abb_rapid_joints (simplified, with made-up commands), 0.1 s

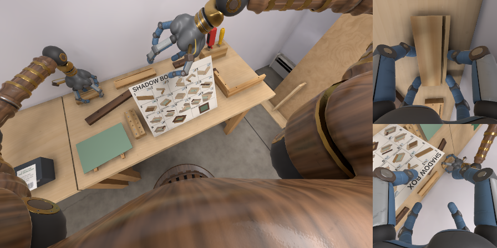R joints 64 100 -85 135 99 -42 47, 554 -52 365, 24 67 -71, 83 23 50, 109, tips 0 -64 179, 65 0 179, 0 64 179, -64 0 179. L joints 51 72 -92 74 71 -81 -97, 789 416 20, 6 2 -100, 53 85 4, 88, tips 0 49 178, 62 -2 178, 3 -58 178, -49 3 178. Torso joints 324. Base. Camera 95 -16 746, 41 -11 -91, -26 -97 0
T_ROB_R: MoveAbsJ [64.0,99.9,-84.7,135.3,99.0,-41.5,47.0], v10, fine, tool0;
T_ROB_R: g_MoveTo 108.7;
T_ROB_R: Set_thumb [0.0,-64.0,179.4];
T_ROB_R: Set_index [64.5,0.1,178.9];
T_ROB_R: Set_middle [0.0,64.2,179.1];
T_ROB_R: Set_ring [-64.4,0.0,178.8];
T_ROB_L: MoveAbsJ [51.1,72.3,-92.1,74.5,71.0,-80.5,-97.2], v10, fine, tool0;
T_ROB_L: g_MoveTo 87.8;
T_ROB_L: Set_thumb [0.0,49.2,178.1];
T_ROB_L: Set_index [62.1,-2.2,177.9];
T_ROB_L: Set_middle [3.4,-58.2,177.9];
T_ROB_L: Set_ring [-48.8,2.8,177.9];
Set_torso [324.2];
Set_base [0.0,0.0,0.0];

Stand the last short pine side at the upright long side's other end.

T_ROB_R: MoveAbsJ [63.9,99.9,-84.5,134.9,99.3,-41.7,46.7], v20, fine, tool0;
T_ROB_R: g_MoveTo 100.1;
T_ROB_R: Set_thumb [0.0,-58.0,179.4];
T_ROB_R: Set_index [58.5,0.1,178.9];
T_ROB_R: Set_middle [0.0,58.2,179.1];
T_ROB_R: Set_ring [-58.4,0.0,178.8];
T_ROB_L: MoveAbsJ [51.6,72.8,-91.5,75.8,71.2,-81.2,-96.7], v60, fine, tool0;
T_ROB_L: g_MoveTo 73.2;
T_ROB_L: Set_thumb [0.0,37.9,174.8];
T_ROB_L: Set_index [45.1,5.8,174.9];
T_ROB_L: Set_middle [-3.6,-40.2,173.9];
T_ROB_L: Set_ring [-33.8,-5.2,172.9];
Set_base [0.0,0.1,0.0];
